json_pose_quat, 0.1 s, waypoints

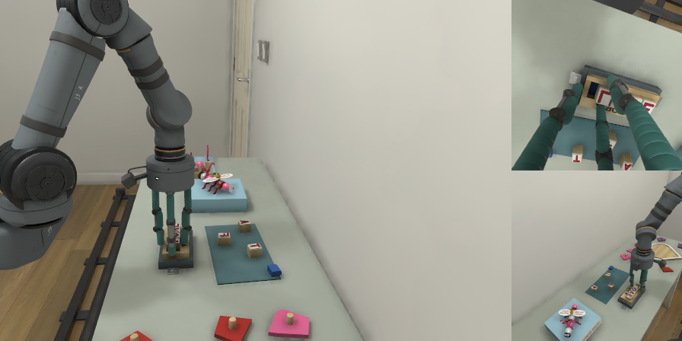R 388 51 51, 1 -1 -100, -86 51 -1, 47. Camera 419 -780 508, 17 93 -32, 99 -16 5
{"arm": {"position": [0.388, 0.051, 0.051], "rotation": [0.000, -0.494, 0.869, -0.006], "gripper": 0.047}}

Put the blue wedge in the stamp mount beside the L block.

{"arm": {"position": [0.398, 0.048, 0.081], "rotation": [0.000, -0.495, 0.869, -0.005]}}
